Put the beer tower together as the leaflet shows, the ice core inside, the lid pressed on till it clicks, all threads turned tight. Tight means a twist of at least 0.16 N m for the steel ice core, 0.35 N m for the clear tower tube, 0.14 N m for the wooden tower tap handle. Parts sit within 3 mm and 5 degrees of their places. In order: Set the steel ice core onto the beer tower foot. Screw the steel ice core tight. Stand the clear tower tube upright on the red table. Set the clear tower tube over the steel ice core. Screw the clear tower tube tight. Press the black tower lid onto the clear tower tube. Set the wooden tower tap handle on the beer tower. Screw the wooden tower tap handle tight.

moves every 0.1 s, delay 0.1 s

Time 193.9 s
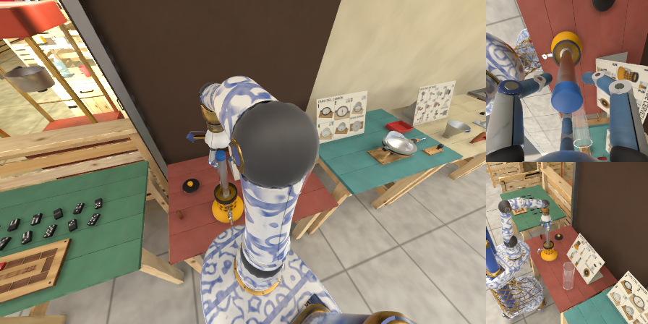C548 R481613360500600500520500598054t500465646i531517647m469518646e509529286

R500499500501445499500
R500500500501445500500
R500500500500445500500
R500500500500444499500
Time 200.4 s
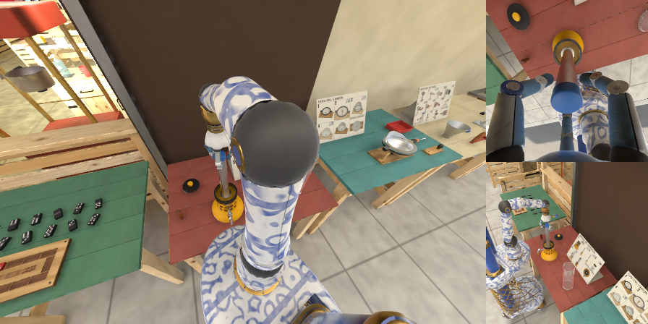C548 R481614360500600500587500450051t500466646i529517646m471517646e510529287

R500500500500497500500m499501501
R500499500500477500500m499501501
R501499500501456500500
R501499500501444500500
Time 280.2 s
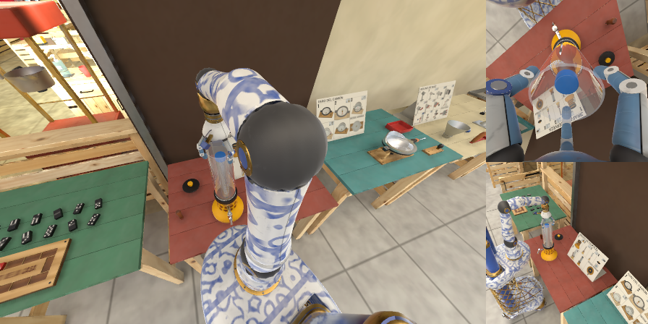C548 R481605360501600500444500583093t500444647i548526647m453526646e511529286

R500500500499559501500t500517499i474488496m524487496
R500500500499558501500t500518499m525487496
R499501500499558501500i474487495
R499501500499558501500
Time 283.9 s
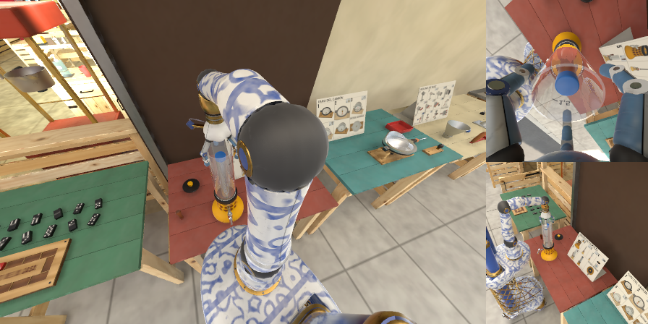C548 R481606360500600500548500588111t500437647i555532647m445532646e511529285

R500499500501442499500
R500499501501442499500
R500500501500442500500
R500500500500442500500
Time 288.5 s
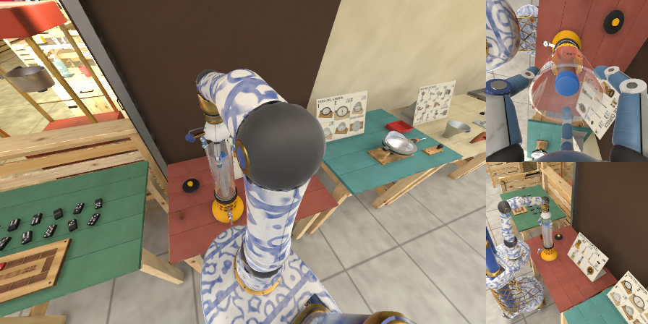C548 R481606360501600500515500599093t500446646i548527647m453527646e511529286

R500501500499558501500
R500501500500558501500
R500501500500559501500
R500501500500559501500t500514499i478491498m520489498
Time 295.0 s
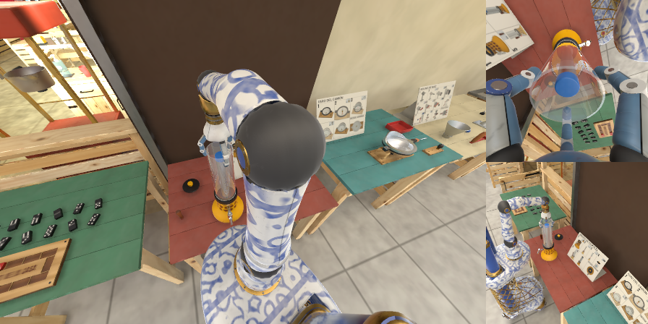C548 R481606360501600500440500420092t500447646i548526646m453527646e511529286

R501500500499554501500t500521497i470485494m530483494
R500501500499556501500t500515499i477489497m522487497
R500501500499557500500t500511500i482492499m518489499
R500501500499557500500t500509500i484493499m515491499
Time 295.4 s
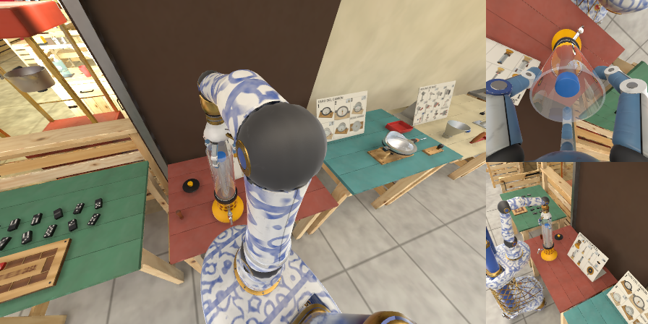C548 R481606360500600500401500483093t500447646i548527647m453528646e511529285

R500502501499557500500t500508500i485494499m514491499
R501502501499557501500t500511499i481492498m518489498
R501502501499557501500t500513499i478491498m520488498
R501502501499557501500t500514499
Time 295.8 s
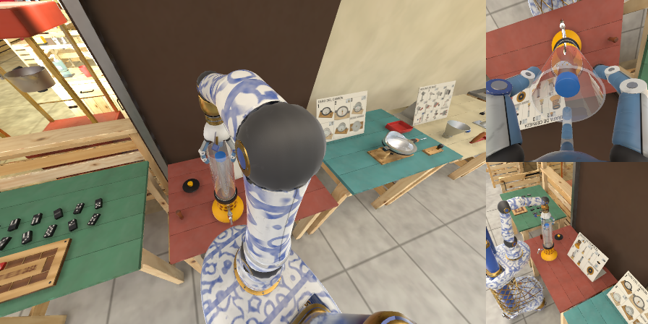C548 R481606360500600500420500561094t500446646i549527647m453528646e511529285

R501503501499557501500
R501503501499558501500t500513499i479492498m519488498
R501503501499557501500
R501503501499557501500
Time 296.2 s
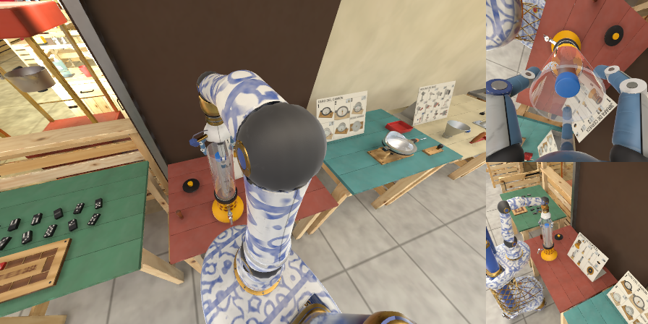C548 R481607360501600500491500600093t500446646i549526647m453527646e511529286

R501503501499556501500m517489499
R501504501499556501500
R501504501499557501500
R502504500499558501500
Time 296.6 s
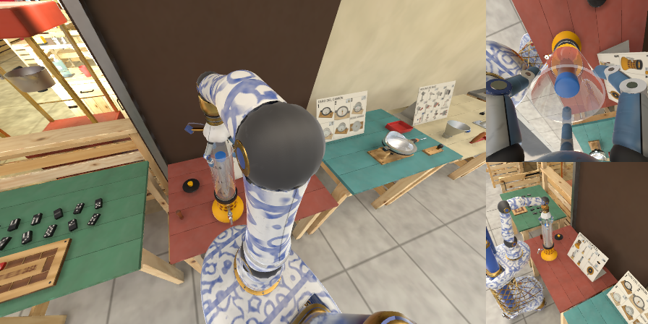C548 R481607360501600500566499575093t500446646i548526647m453527646e511529286

R502504500499557501500
R501504500499557501500
R501505500499549501500
R501505500500539501500t500513499i480494498
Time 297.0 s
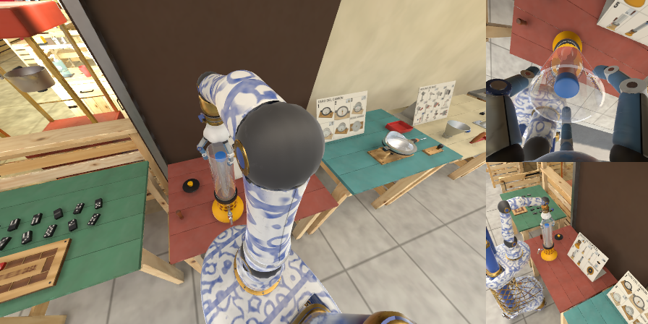C548 R481607360501600500600499504093t500445646i548526646m453527646e511529286

R501505500500527500500
R501505500500519500500
R501504501500515501500i478496498m515489499
R501504501500514501500
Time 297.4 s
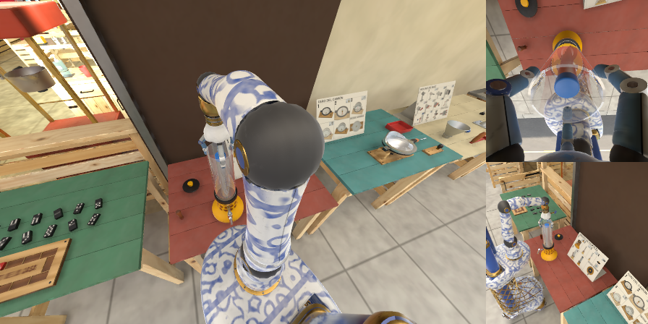C548 R481607360501600500595499469094t500445646i550525646m454528646e511529286

R501505501500514501500i478497498m514488499
R502505501500515500500
R502504501500511500500t500512500i477500499m510484500
Ri478501499m508482500
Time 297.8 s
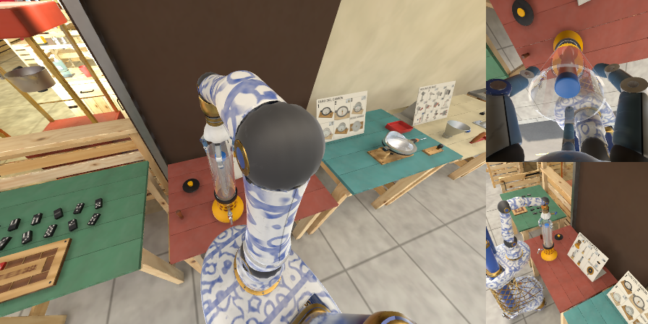C548 R481607360501600500589499454093t500444646i549523646m457532646e511529286

Rt501512500i480503499m506481500
Rt501513499m507480499
Ri483498499m511484499
Rt501508502i488499501m507487501
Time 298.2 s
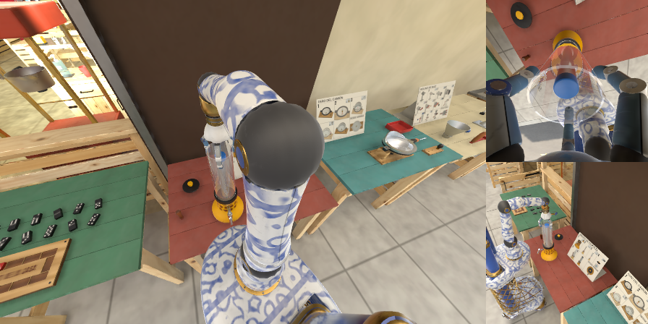C548 R481607360500600500588500453093t500444646i547525646m455531646e510529286

Rt501500503i498506503m495493504
R500503500500503500500t500486502i514512502m487503503
Rt500477499i521514500m477510500
Rt500479498i519508499m481512498
Rt500488498i513505497m487508497
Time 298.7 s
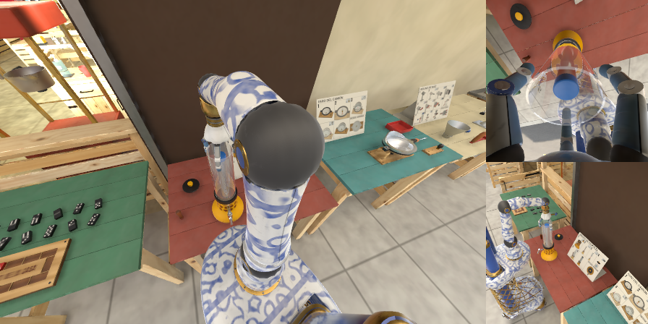C548 R481608360500600500587500451129t500426648i562538649m438535649e511529286

Rt500495499m494504498
Rt500499500
Rt500499500
R500496500t500510500i495498500m505497500
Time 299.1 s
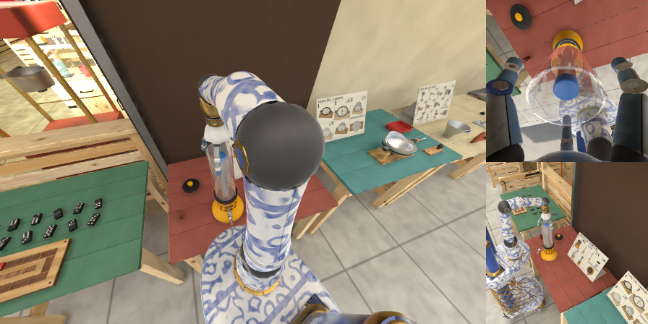C548 R481608360500600500587500451142t500418647i571540646m429541646e511529286

R500488500t500512499i490495500m510494500
R500476500500496500500t500511499i489494500m510494500
R500465501501489500500t500507500i490494500m510495500
R500456503503482501500t500506500i490494500m510494500
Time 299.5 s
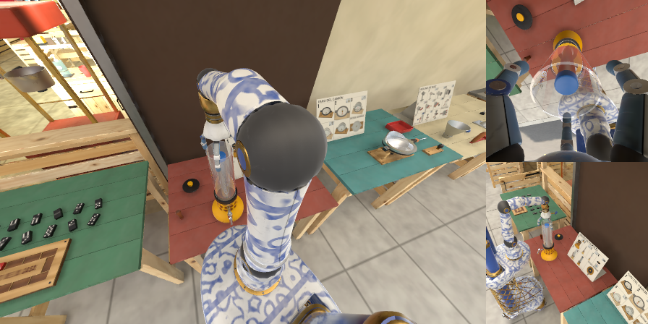C548 R481601360500600500589500454123t500431646i560535647m439535647e511529284

R500450506507477502500t500505500i490494500m510494500
R499451514512473502500t500505500i490494500m510494500
R497460528517470502500t500506500i490494500m510494500
R495475541520468500500t500508500i490494500m510494500
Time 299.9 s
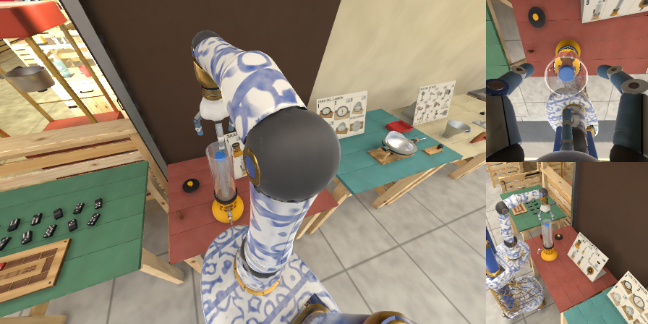C548 R480582364496599512599506487101t500437647i548528647m451528647e513529282

R493491549523467498500t500508500i490494500m510494500
R490506550525467496500t500509500i490494500m510494500
R487519548525466493500t500509500i490494500m511494500
R484529544524465490500t500509500i495498500m505498500
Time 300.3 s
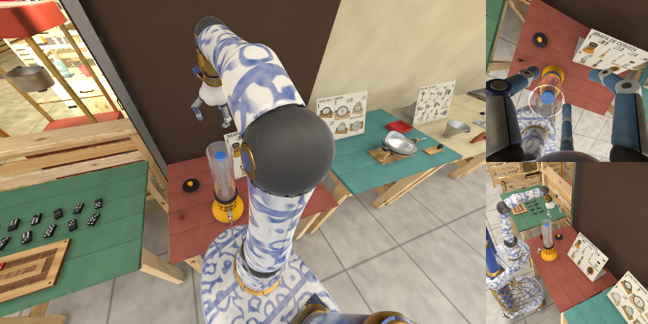C548 R477580385488592538593498536076t500448647i537521647m463521647e511529285

R482535539520466487500t500510500i495498500m505498500
R483537533516468485500t500512500
R484536528512470485500t500507499i490494497m511494497
R487532521509475487500t500501500i499499500m501499500
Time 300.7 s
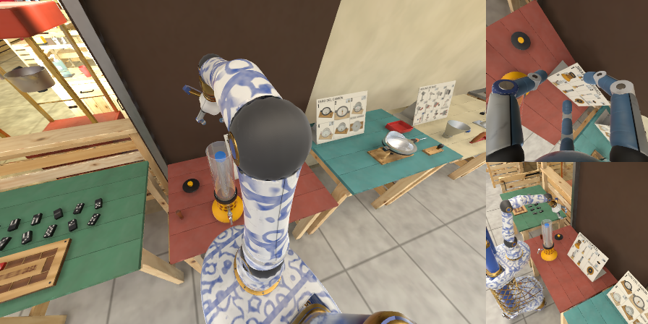C548 R469593400482584551564470571059t500461647i531518647m469519647e506530293

R490525515507482490500t500501500i500499500m501499500
R494516508504488493500t500503500i504502501m496502501
R497508504
Rt500502500
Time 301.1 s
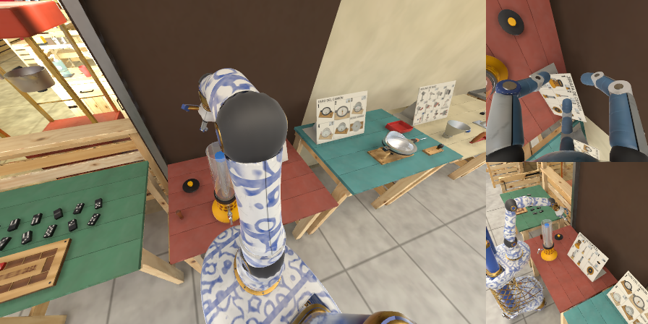C548 R466602406481583553540458581054t500463647i530517646m471517646e503531297

hold
hold
B500502500
B500509500
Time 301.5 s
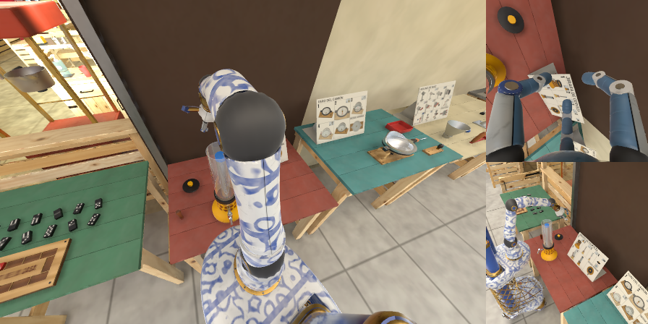C548 R466603406480583553540458581055t500465647i531518646m470518646e503531297

B499519500
B499529500
B498537500
B498543500
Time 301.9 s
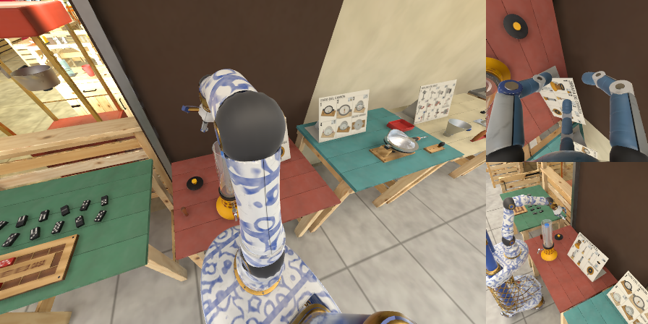C548 R466603406480583553540458581055t500465647i531518646m470518646e503531297

B498546500
B499546500
R500500500 B499544500
B498539500
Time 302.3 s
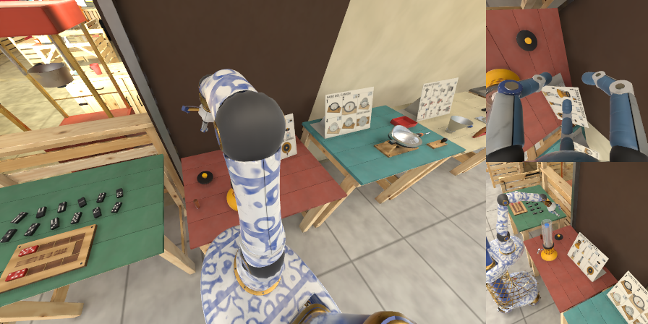C548 R466603406480583553540458581055t500465647i531518646m470518646e503531298

B498531500
B499522500
B500511500
hold
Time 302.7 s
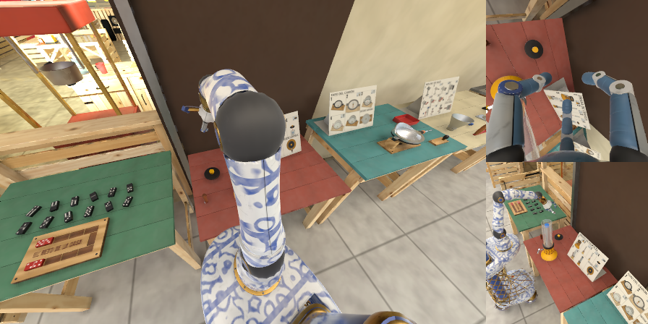C548 R466602406481583553540458581055t500465647i531518646m470518646e504531298

hold
hold
hold
hold
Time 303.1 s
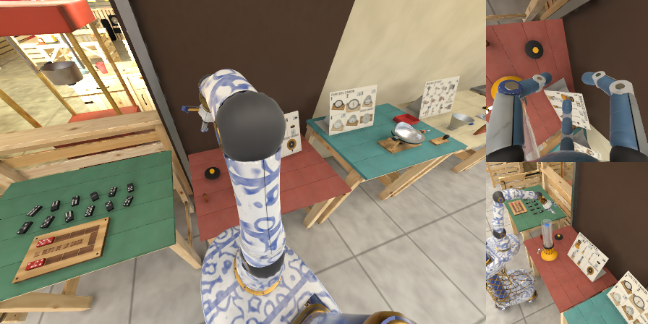C548 R466602406480583553540458581055t500465647i531518646m470518646e503531298

hold
hold
R497508504502494496500
R493518509504487492500
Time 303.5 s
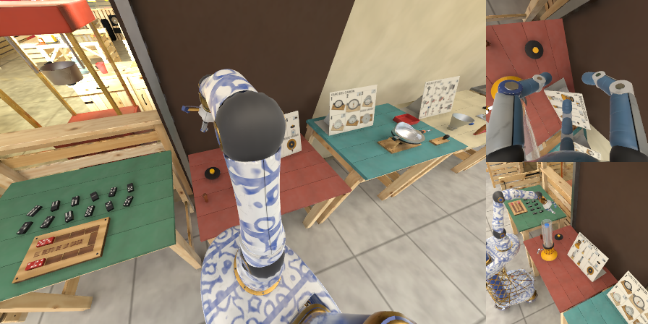C548 R465603406480583553537456582055t500465647i531518646m470518646e502531298

R488530515506479488500
R485539518508474484500
R484548519510469481500
R482552519510466479500
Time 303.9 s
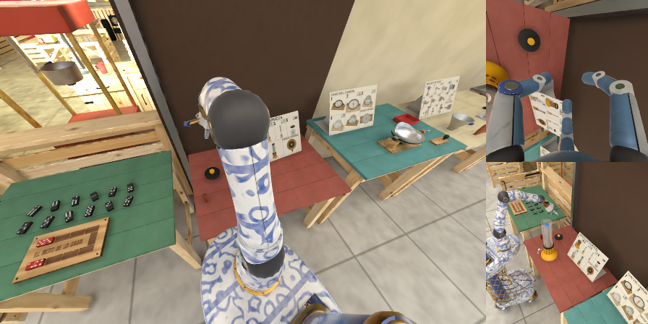C548 R459619413479582554496445583055t500465647i531518646m470518646e498536309

R484556518509465478500
R485558516507465478500
R487559513500466478500
R489560511493466477500
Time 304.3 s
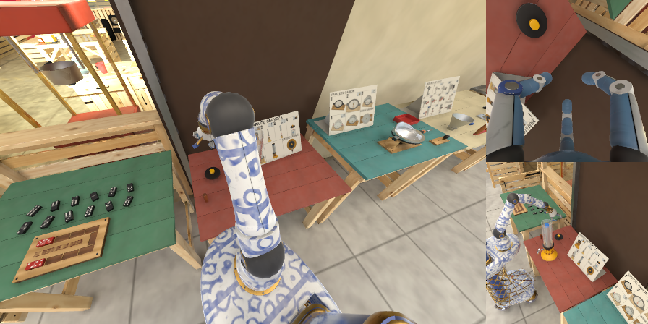C548 R453643420479585548441450563055t500465647i531518646m470518646e493546326

R492561508487468477500
R495560506483469479500
R496561504480472483500
R498560503480476486500
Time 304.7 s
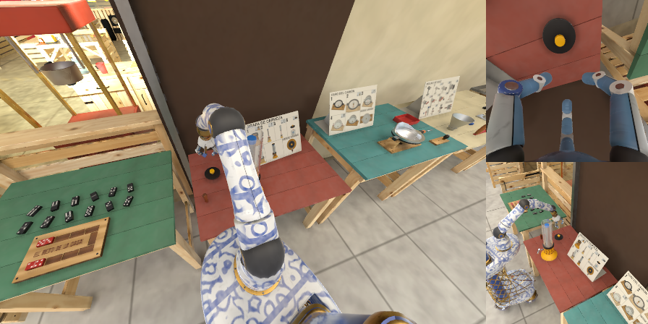C548 R451668422491598519408485536055t500465647i531518646m469518646e489568346

R499556502484485491500
R499549501489493494500
R500536501494499497500
R500525500
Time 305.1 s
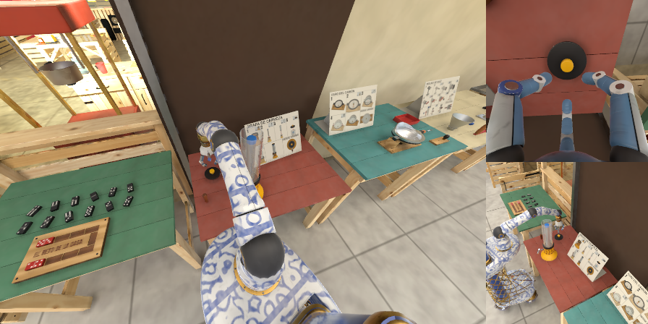C548 R451689422500600500403500524055t500465647i531518646m469518646e484592355

R500512500500500500500
R500504500
hold
hold
hold
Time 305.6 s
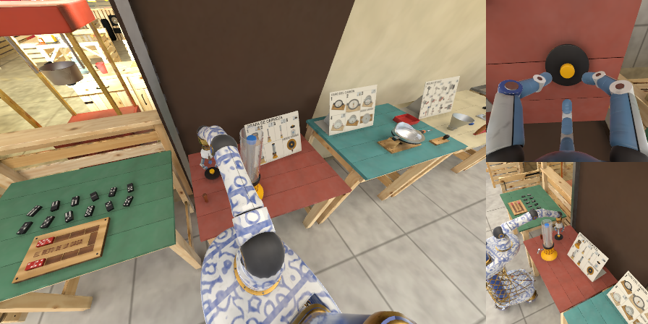C548 R451692422500600500403500524055t500465647i531518646m469518646e484595356

hold
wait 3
R502506498
R504513497
R505521497
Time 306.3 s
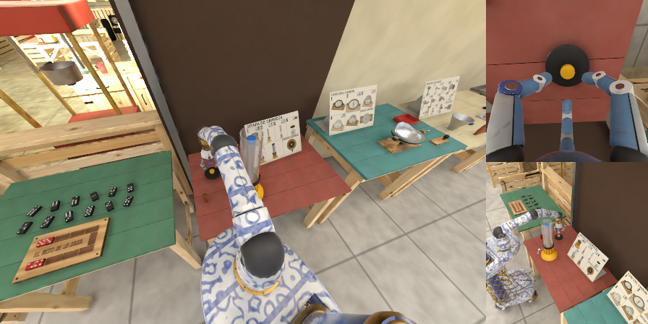C548 R452695421500600500403500524055t500465647i531518646m469518646e484595356

R504524498
R502524499
R501520499
R500515499
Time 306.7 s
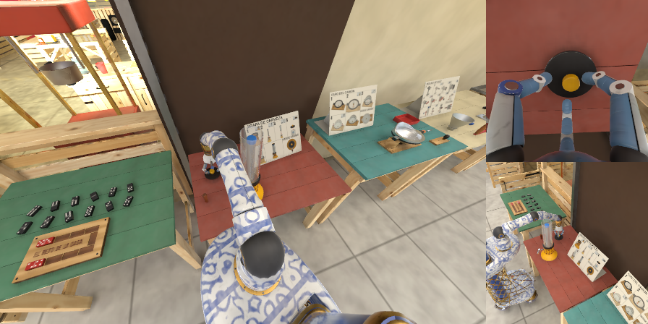C548 R453704420500600499403500524055t500465647i531518646m469518646e484601357

R500510500
R500505500
hold
hold
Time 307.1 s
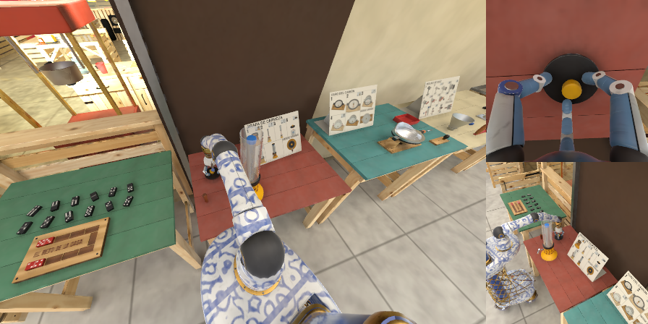C548 R453707420500600500403500524055t500465647i531518646m469518646e484603357

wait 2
R499499500
R497498500
hold
R499499499
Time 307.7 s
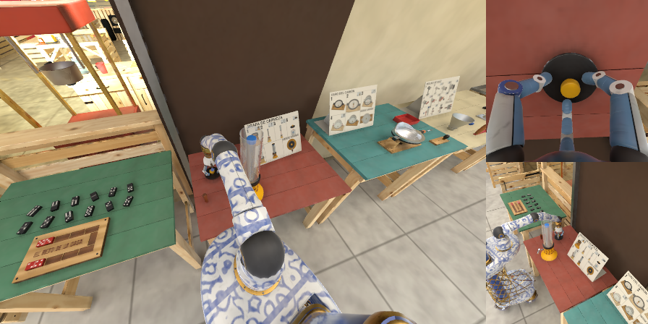C548 R452707420500600500403500524055t500465647i531518646m469518646e483603357

hold
R500499500
Rt500503500i498499500m502499500
Rt500508500i493496500m507496500
Rt500512500i490494500m510494500
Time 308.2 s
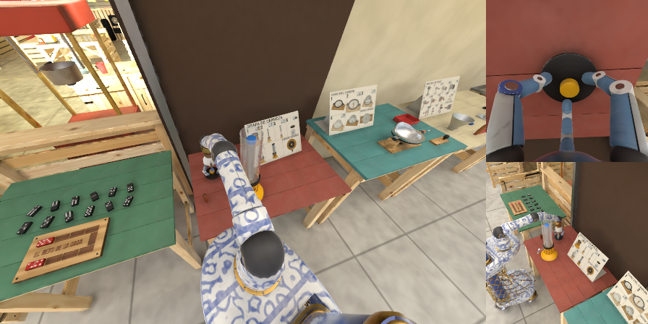C548 R452706420500600500403500524053t500466647i530517646m470517646e483603357

Rt500512500i490494500m510494500
Ri493496500
Rt500509497i489494496m511493496
Rt500518491i476486486m524486486
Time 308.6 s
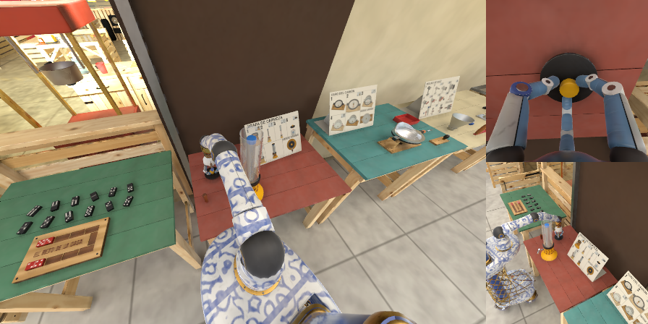C548 R452706420500600500403500524029t500479646i521512647m480511647e483603357

Rt500526483i465481473m535481473
Rt500524485i467482475m533483475
Rt500524485i466482474m534482474
Rt500525484i464481471m536481471
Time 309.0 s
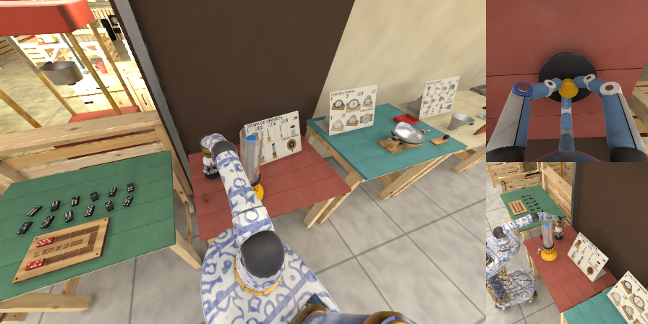C548 R452707420500600500403500524023t500483644i519509645m482509645e483603357

Rt500526483m536481470
Ri463481470
hold
hold
R500490500
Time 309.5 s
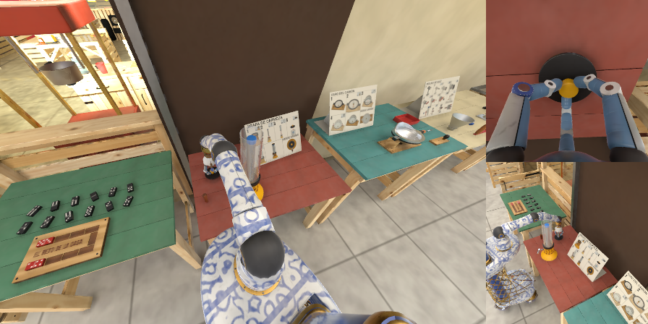C548 R452707420500600500403500524023t500483644i519510645m482510645e483603357

R500478500
R501464499
R502455499
R504447499499499500500
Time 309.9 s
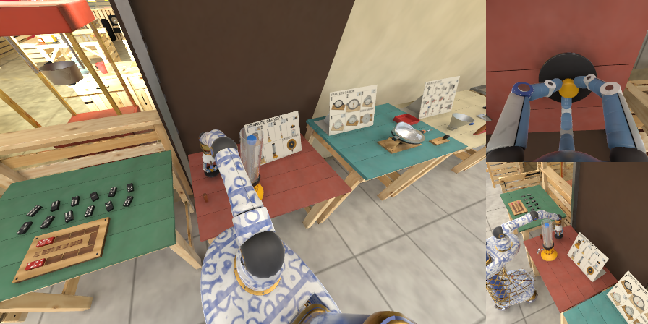C548 R453696420500600500403500524023t500483644i519510645m482510645e485593355

R506441497499497500500
R509439496499494500500
R511439495499490500500
R513440494499488500500
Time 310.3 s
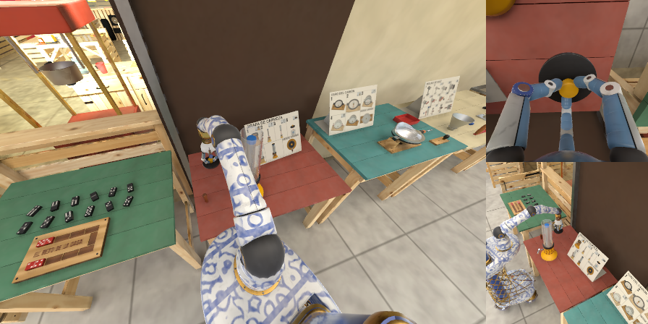C548 R455672419500600500402500518023t500483644i519510645m482510645e489576351

R514440493499486500500
R515440493499485500500t500525484m537481470
R515441493499484500500
R517441492499484500500
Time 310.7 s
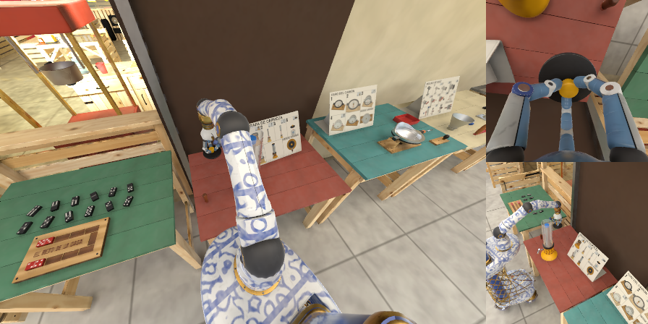C548 R461648416500600499400500499023t500483644i519510645m482510645e496563345

R517441491499483501500
R518442491499482501500
R519442491499482500500
R520443490499482500500t500525485i462482470
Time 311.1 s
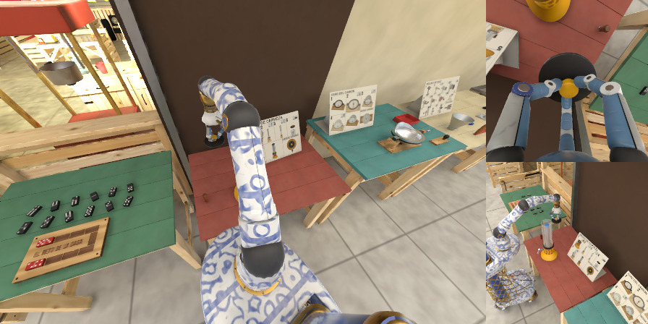C548 R468624413499600498403498475023t500483644i519510645m482510645e501555338

R522443488499482500500
R524444487500482500500
R525447486500482500500
R529450483499482500500
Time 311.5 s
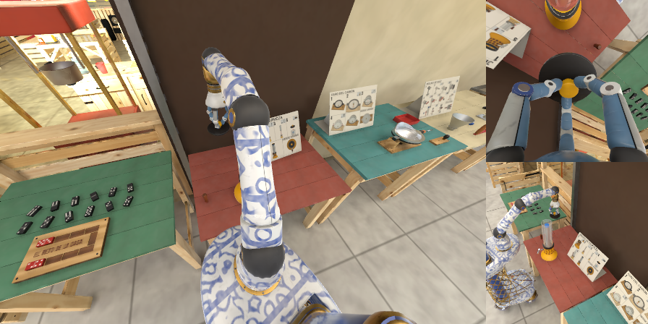C548 R477600408499600498413498451023t500483644i519510645m482510645e506548333

R533453480499483500500
R538459476499484500500
R542467472500484500500
R546479469500485500500
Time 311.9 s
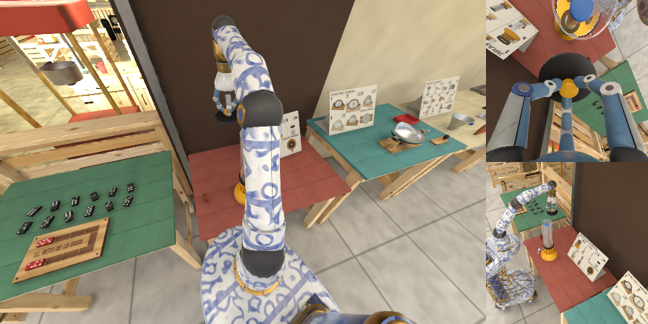C548 R491582399499600497427497432023t500483644i519510645m482510645e513541323

R548490467499486500500
R542504471499489499500
R532515477500491499500
R519521487500493500500
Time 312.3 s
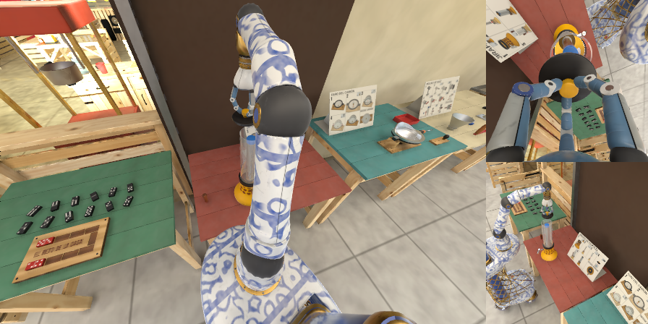C548 R509580386499600497440497420023t500483644i519510645m482510645e518534307

R508519495499496500500
R502512500
Rt500524485i462482469m538482470
R500500499
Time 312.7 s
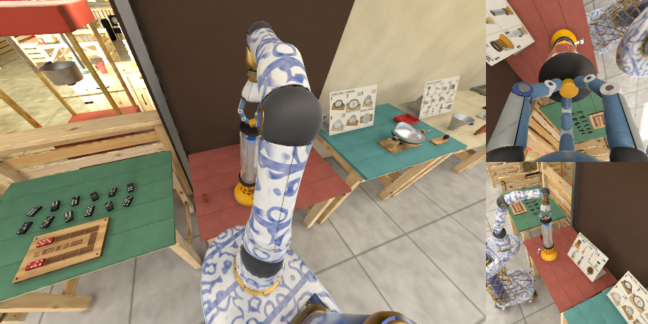C548 R512587383499600496445496417023t500483644i519510645m482510645e518533305

hold
hold
hold
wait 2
R499504502
